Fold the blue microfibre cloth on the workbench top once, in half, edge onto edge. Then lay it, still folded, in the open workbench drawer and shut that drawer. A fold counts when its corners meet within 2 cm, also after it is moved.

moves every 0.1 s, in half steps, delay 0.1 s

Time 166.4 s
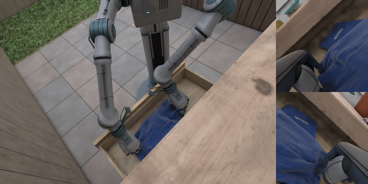C556 R463689299497600502567504425000t516545621i516561622m507533571r492529564l483531556e446593385 L514691343500600500432500573010t516474620i516433623m507466582r492470575l483468566e558592398

L500478500500506500500t501488497i501511496m500501496r500501496l501500496
L500460500500512500500t501493498m500501496r500501496l501500496
L498452501500518500500t501490497i501510497m500501496r500501496l501500496
L493462505501524502500i501512497m500501496r500501496l501500496
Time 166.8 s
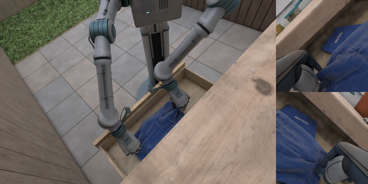C556 R463689299498600503567504425000t516545621i516561622m507533571r492529564l483531556e446593385 L514685343500600500437500578000t517463618i517440621m507467577r492471570l483469561e560588398

L490474508500528504500t501490497m500501496r500501496
L487486511498532505500t500489496i502514496m500501496r500500496
L486490514498536505500t500489497m500500497
L486492514500536504500t500491498i502512497m500500497r500500497
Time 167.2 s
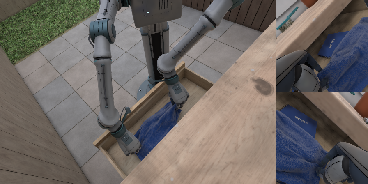C556 R463689299498600503567504425000t516545621i516561622m507533571r492529564l483531556e446593385 L512680345497600499456499590000t517463618i516441621m507468573r492472566l484469557e566583400

L484494515498536505500t499494499i501509498m500499498r500500497
L484494515498536505500t499497500i501506499
L486494514498536505500t498495500i501507498
L485494512498536507500t499496500i501505499m500500501r500499498
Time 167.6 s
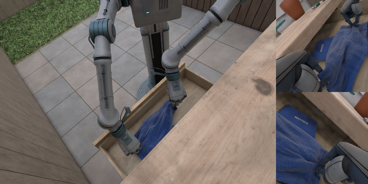C556 R463689299498600503567504425000t516545621i516561622m507533571r492529564l483531556e446593385 L508679348493600499483500598000t517463620i516441622m507468570r492472565l484469557e572581402

L485496512500536506500t498497500i500504499m500500503r500499500l500500503e534508511
L487500511500536504500t498499500i500503499m500499505r499499502l500500505
L490506512500536504500t498500500m500499507r499499504l500500507
L491506510501534504500i500502499m500499507r499499505l500500506
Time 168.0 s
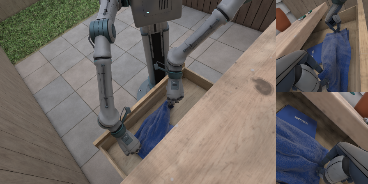C556 R463689299498600503567504425000t516545621i516561622m507533571r492529564l483531556e446593385 L505678351489599501510500600000t517463621i516440622m507467574r492471567l483469559e579582404

L491508510502536506500m500499506r500499504l500500506
L491508510502536506500t498500500m500499504r500499503l500500505
L489508511501536504500i500501500m500499504r500500502
L489508511501536504500r500500502l500499503e500498500
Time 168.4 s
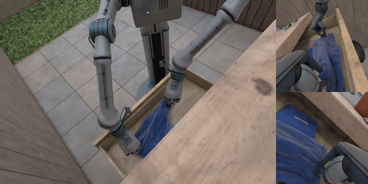C556 R463689299497600502567504425000t516545621i516561622m507533571r492529564l483531556e446593385 L503680353487599506536500593000t517465622i516440622m507466581r492470574l483469565e582582405

L489508511501534504500l500499503
L492506507501526504500m499499502
L495502504501516502500
hold
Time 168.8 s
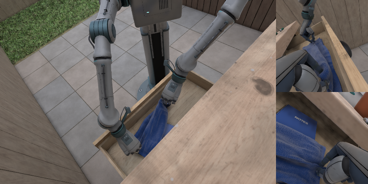C556 R463689299497600503567504425000t516545621i516561622m507533571r492529564l483531556e446593385 L501681355486599509556500583000t516465622i516439622m506465584r492470576l482468568e580581405

L498500501500502500500r500499500
Ll500500502
hold
hold
L502502499502496499500
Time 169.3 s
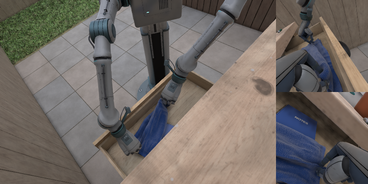C556 R463689299497600503567504425000t516545621i516561622m507533571r492529564l483531556e446593385 L500681355486599510558500582000t516465622i516439622m506465584r492469577l482468569e579580405

L502502499502488499500m500500501r500501500
L502504499503478497500
L503504497504470494500
L505506496506466493500
